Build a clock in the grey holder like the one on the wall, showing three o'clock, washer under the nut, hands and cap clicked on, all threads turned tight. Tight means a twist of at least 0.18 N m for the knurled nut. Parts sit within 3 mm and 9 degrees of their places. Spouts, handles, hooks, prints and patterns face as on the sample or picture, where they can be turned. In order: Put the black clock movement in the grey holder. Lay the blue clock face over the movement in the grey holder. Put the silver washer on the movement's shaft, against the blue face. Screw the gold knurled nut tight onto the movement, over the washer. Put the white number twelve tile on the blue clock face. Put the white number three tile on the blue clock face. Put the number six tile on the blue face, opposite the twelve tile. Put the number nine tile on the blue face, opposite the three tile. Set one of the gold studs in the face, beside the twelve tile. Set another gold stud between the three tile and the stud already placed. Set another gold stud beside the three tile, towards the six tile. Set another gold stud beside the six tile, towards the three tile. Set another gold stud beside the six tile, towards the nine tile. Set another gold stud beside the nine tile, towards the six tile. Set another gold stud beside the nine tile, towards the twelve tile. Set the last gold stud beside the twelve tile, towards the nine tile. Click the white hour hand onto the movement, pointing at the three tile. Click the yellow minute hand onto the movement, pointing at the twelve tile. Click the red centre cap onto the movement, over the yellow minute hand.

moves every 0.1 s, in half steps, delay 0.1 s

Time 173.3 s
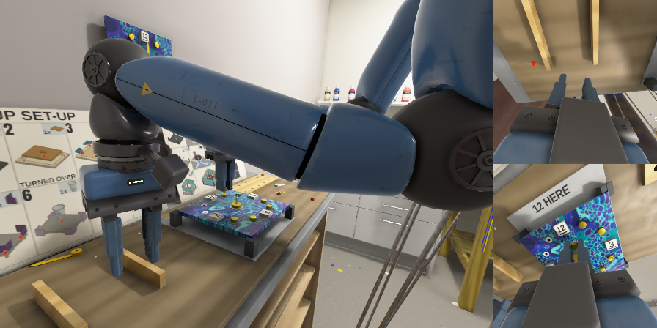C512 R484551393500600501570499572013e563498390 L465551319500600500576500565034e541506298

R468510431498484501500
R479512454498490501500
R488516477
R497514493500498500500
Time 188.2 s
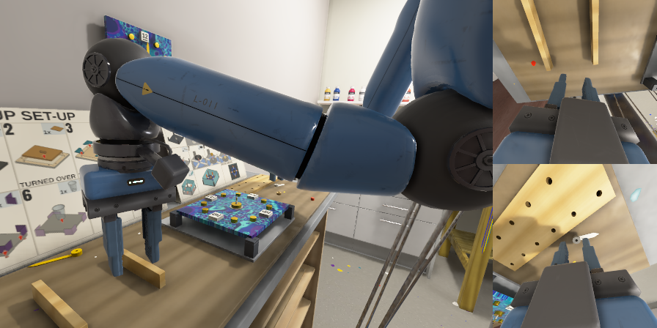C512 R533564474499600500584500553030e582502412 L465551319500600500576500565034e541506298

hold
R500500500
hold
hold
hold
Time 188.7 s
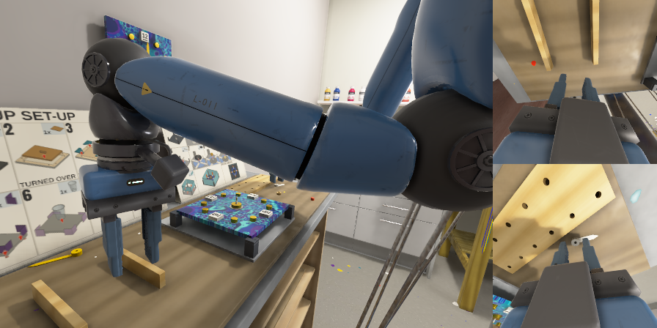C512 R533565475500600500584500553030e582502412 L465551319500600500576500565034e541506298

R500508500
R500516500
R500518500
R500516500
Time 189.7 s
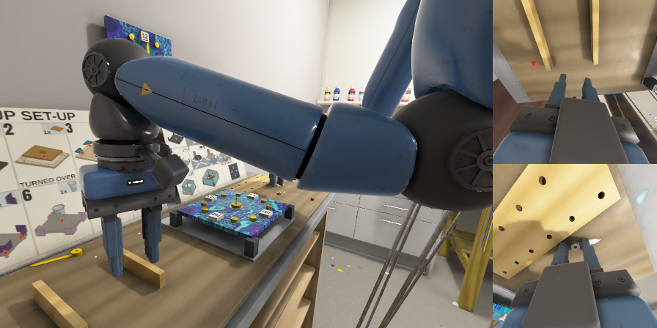C512 R533569475500600500585500553030e582501412 L465551319500600500576500565034e541506298

hold
hold
hold
hold
R499488492
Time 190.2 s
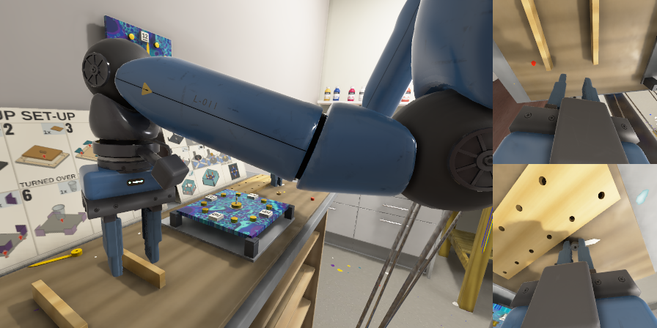C512 R533569475500600500585500553015e582501412 L465551319500600500576500565034e541506298

R492476481500498500500
R483470459500494500500
R475468439500490500500
R467468418499488498500
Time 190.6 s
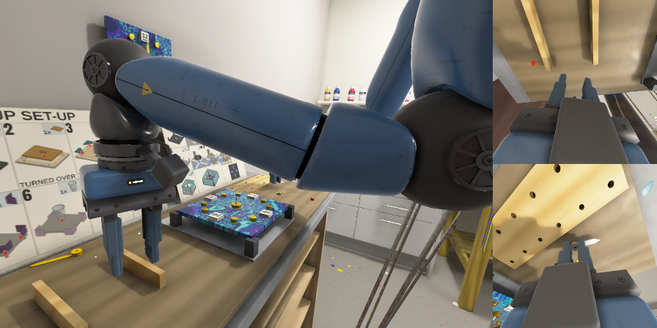C512 R529563466500600501582500557015e584503407 L465551319500600500576500565034e541506298

R460466406497488499500
R456468401498486501500
R457470399498486501500
R457472399498486501500
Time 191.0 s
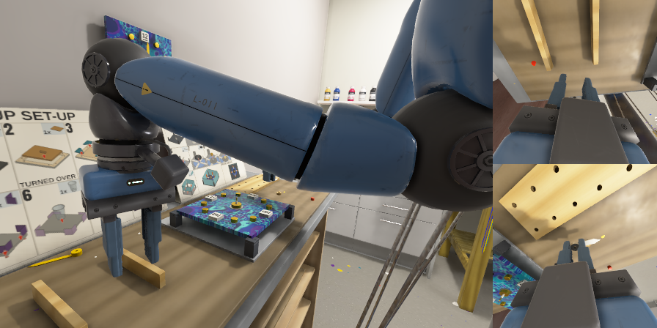C512 R520556445500600501576500565015e585504400 L465551319500600500576500565034e541506298

R457474399498486501500
R456474397500488500500
R455476395500488500500
R454478396498486501500
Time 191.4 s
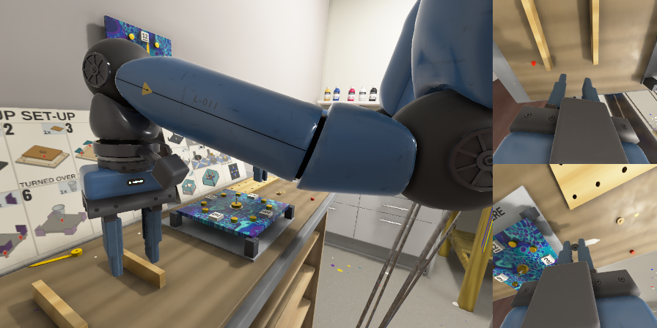C512 R510550422500600501569499572015e584505395 L465551319500600500576500565034e541506298

R454480398498486501500
R454484398498488501500
R458488401497488499500
R463492414497488499500
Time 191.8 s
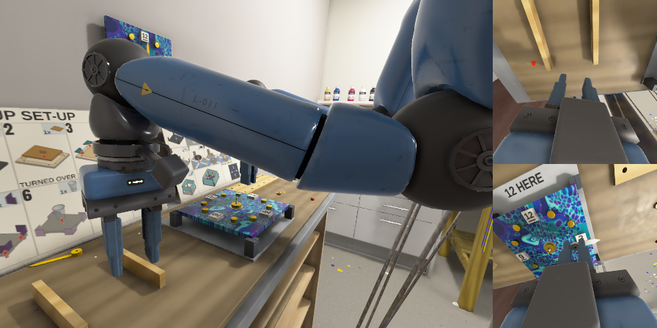C512 R500546400500600501562499579015e578503392 L465551319500600500576500565034e541506298

R470500430498490501500
R478508457
R489514479500496500500
R496512491
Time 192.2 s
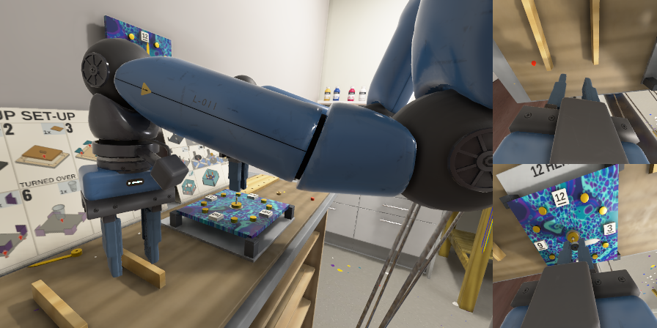C512 R496548389500600500557500582015e574502390 L465551319500600500576500565034e541506298

R499508498
hold
hold
R500500500
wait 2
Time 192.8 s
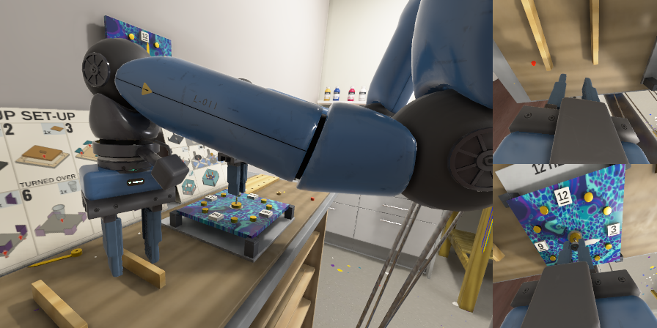C512 R495549389500600500557500582015e574502390 L465551319500600500576500565034e541506298

R500500500
R500502500
R500508500
R500514500
R502516499
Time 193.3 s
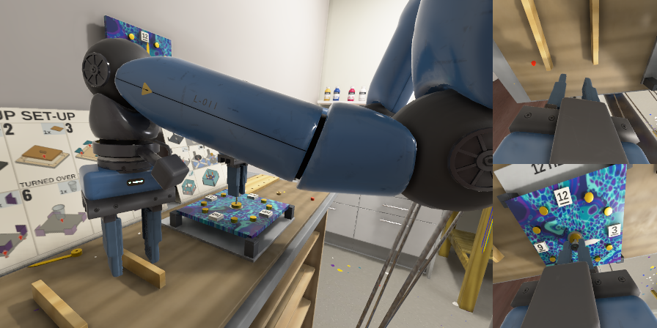C512 R495551389500600500557500582015e574502390 L465551319500600500576500565034e541506298

R500516500
R500512500
R500508500
hold
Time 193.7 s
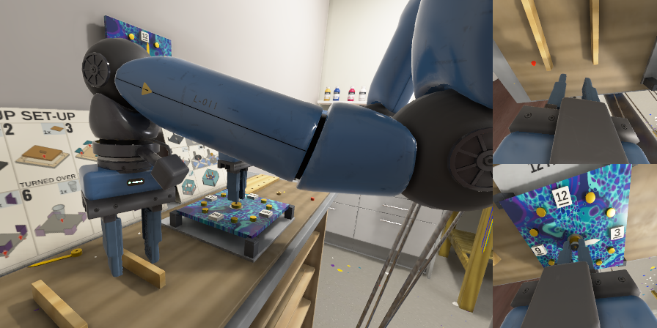C512 R495553389500600500557500582015e575502390 L465551319500600500576500565034e541506298

hold
hold
R500500500
R500500500
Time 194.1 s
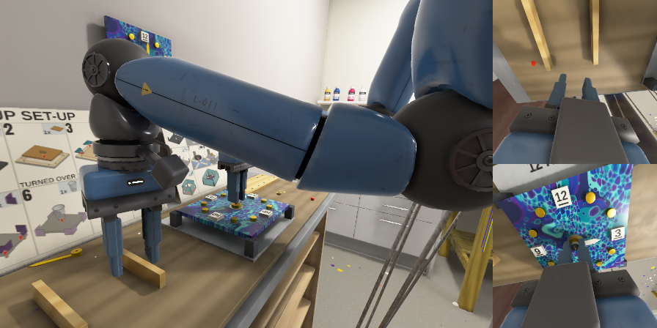C512 R495554389500600500557500582015e575503390 L465551319500600500576500565034e541506298

R500506500
R500514500
R500518500
R500522500
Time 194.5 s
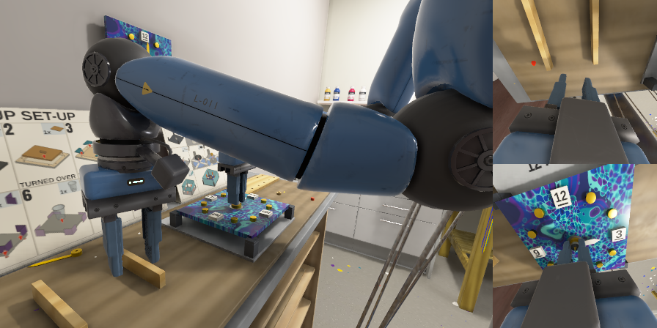C512 R495555389500600500557500582015e575502390 L465551319500600500576500565034e541506298

R500528500
R500534500
R500536500
hold
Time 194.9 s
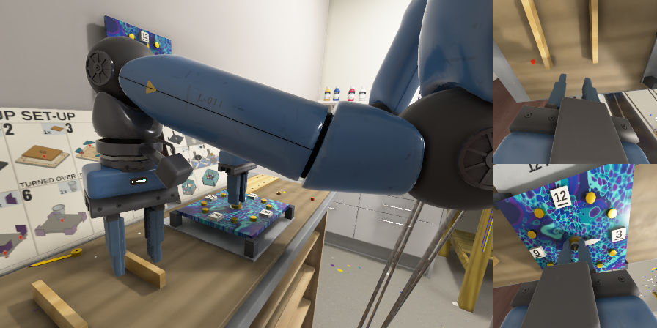C512 R495555389499600501557500582015e575502390 L466550319500600500576500565034e541506298

hold
R500524500
R500514500
R500502500
R502494499
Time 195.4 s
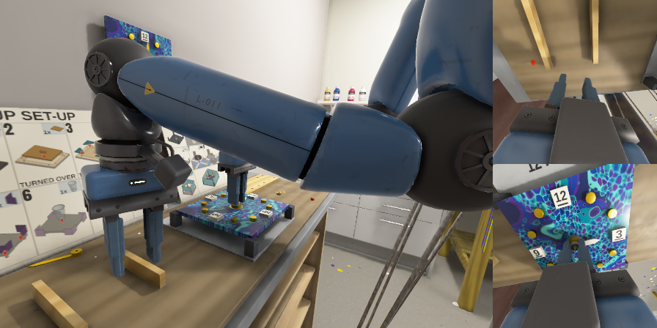C512 R495555389500600500557500582015e575503390 L465551319500600500576500565034e541506298

R500492500
hold
hold
hold
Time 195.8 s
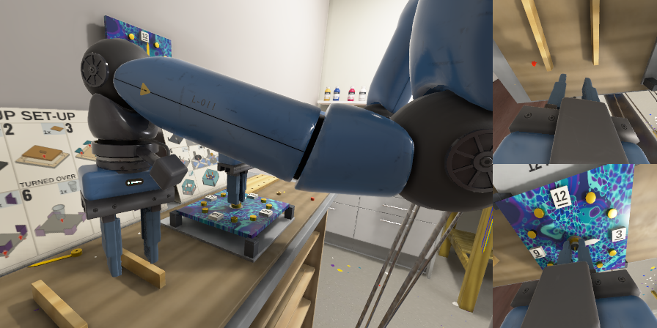C512 R495555389500600500557500582015e575503390 L465551319500600500576500565034e541506298

hold
hold
R500500500 L490502506500500500496
R500502500500500500510 L476502516500502500500
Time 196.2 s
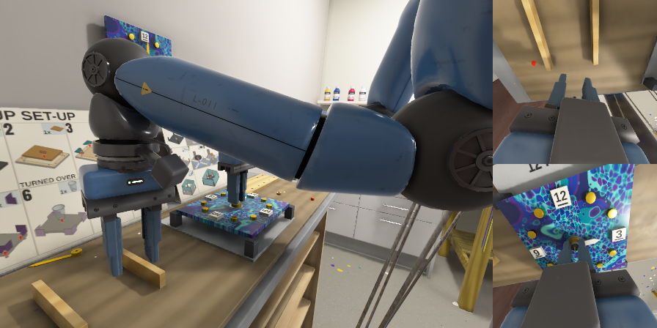C512 R495555389500600500557500582015e575503390 L464551319500600500576500565034e540506298

R500502500 L462504528500504500500
R500496500 L448508536500506500500
R500484500 L431512547500506500500
R503470503 L420514554500506500500
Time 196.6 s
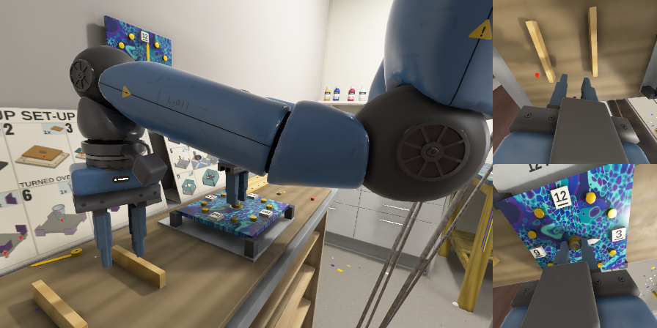C512 R495554389500600500557500582025e575503390 L455552326500600500578500562030e528504303

R513460516 L416516558501506502500
R526458533500502500500 L414518559501506502500
R546466555500506500500 L416520560501506502500
R563476576500508500500 L423522555501506502500
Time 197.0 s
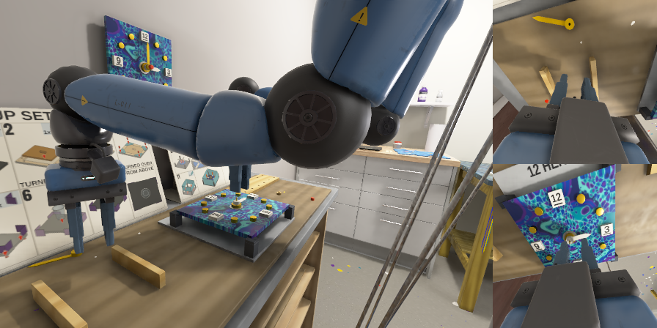C512 R499546394500600500558500582025e579504391 L436556339500600500581500559030e508497311

R570486588500508500500 L436524545
R572494592500508500500 L450526535501504502500
R574498591501508497500 L470526521
R574502591501510497500 L486524508
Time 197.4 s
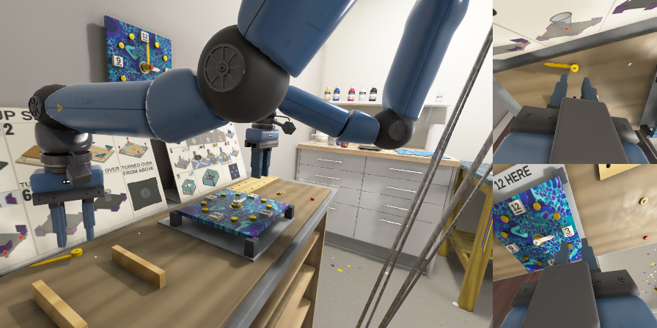C512 R515543414499600499563501578025e590505393 L423562348500600500583500556030e495488318

R572506594502510499500 L496514502
R572510594502508499500
R572514592502508499500 L502500499500500500500
R570518588502510499500
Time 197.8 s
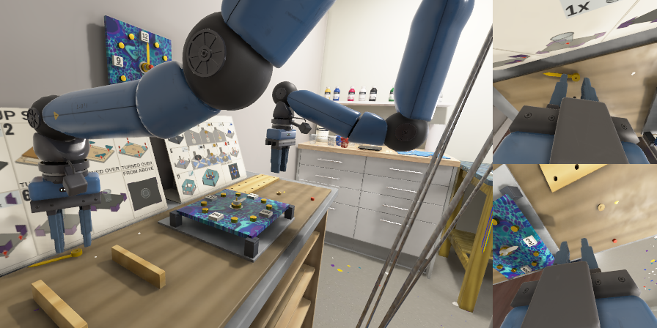C512 R531544434500600500568501573025e596506392 L422565349500600500583500556030e494488318

R560520575502510499500
R546522559502508499500
R529522540502506499500
R517520521
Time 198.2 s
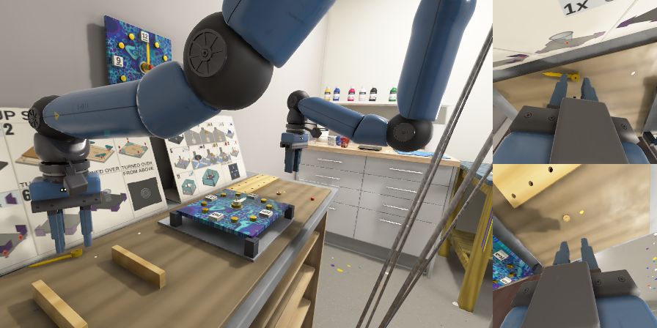C512 R542549449499600500573501568025e597506392 L422565349500600500583500556030e494488318

R508512510
hold
hold
hold
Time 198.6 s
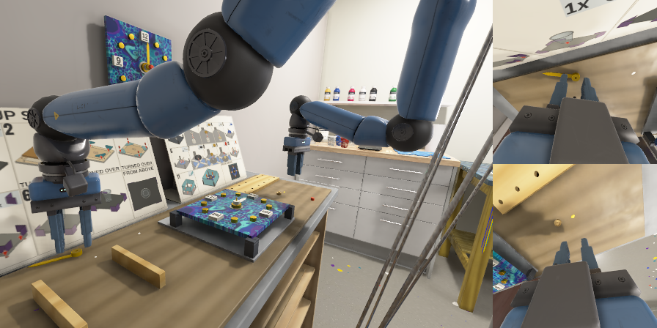C512 R544551451500600500573500568025e597506392 L422565349500600500583500556030e494488318

hold
hold
L501498502
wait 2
L502500499
hold
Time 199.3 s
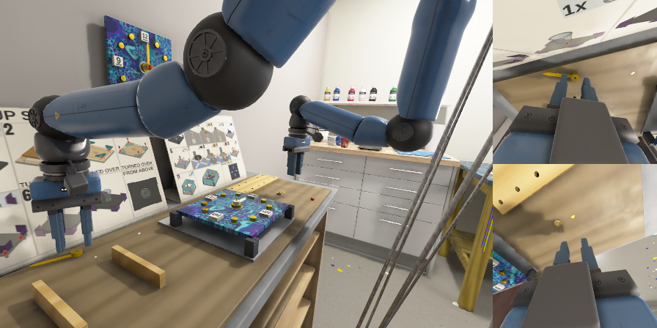C512 R544551451500600500573500568025e597506392 L422565349500600500583500556030e494488319

L500502500
L499508503
L499514503
L499516503
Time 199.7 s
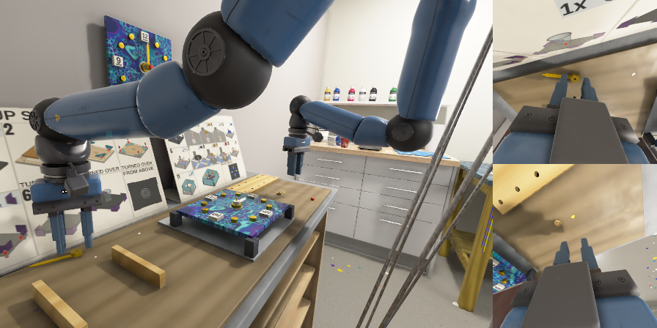C512 R544551451500600500573500568025e597506392 L422567349500600500583500556030e493487319

L501514502
L500508500
hold
L500500500
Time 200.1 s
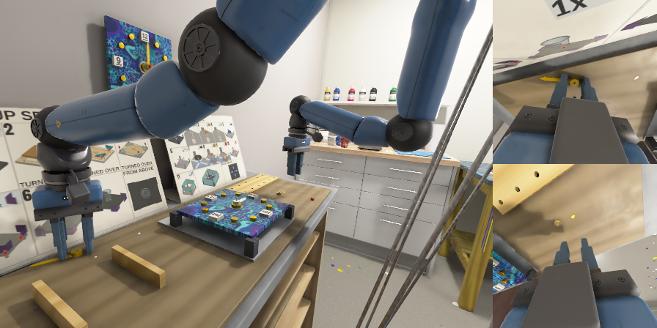C512 R544551451500600500573500568025e597506392 L422569349500600500583500556030e492486319

L502500499500500500470
hold
hold
hold
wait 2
